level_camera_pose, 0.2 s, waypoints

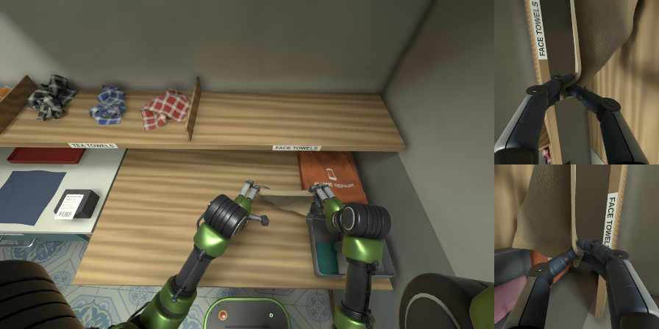R 216 638 343, -20 48 85, -11 -88 47, 0, tips 0 -4 146, 12 9 147, -12 11 147. L 17 638 345, 34 48 81, -19 88 -44, 0, tips 0 -6 141, 12 -11 149, -12 -19 143. Base. Head 0 54. Camera 968, 0 81 58, 100 0 0
R554659336480548585489412547000t500500500i500500500m500500500 L504660336534548581481588456000t500500500i500500500m500500500 B500500500 E500500

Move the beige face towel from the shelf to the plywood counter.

R545664329481553583488415551000t500534475i500472484m500469484 L496665329533553578480585451000t500477482i500537479m500506498
